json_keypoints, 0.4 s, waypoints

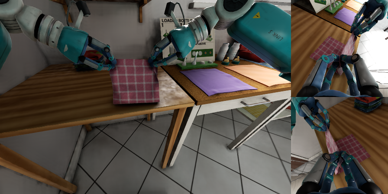R 478 -107 897, 26 76 -59, 30 -65 -70, 2, tips 0 -8 125, 8 0 127, 0 7 127, -8 0 126. L 487 27 895, 20 -77 -60, -34 -63 70, 5, tips 0 10 122, 7 0 121, 0 -8 121, -7 0 121. Base. Head -11 37. Camera 162 -17 997, 78 -16 -61, -20 -98 0
{"right": {"points": [447.4, -198.6, 968.2, 474.9, -100.1, 904.5, 481.5, -114.1, 889.4], "thumb": [0.0, -7.5, 124.7], "index": [8.4, 0.0, 127.4], "middle": [0.0, 7.4, 126.6], "ring": [-8.0, 0.0, 126.0]}, "left": {"points": [462.9, 119.9, 967.2, 482.5, 19.1, 903.8, 490.8, 34.6, 886.6], "thumb": [0.0, 9.6, 121.6], "index": [6.8, 0.0, 120.8], "middle": [0.0, -8.5, 121.1], "ring": [-7.4, 0.0, 121.2]}, "base": [0.0, 0.0, 0.000], "head": [-0.200, 0.649]}

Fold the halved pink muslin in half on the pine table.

{"right": {"points": [494.4, -197.0, 948.4, 518.8, -103.3, 876.9, 519.2, -116.8, 862.1], "thumb": [0.0, 9.4, 114.5], "index": [-20.3, 0.0, 108.9], "middle": [0.0, -20.0, 108.1], "ring": [18.1, 0.0, 107.4]}, "left": {"points": [512.8, 113.7, 948.1, 528.1, 18.5, 875.9, 529.4, 32.0, 861.2], "thumb": [0.0, -0.4, 116.2], "index": [-6.6, 0.0, 112.2], "middle": [0.0, 7.1, 112.0], "ring": [7.3, 0.0, 111.6]}}
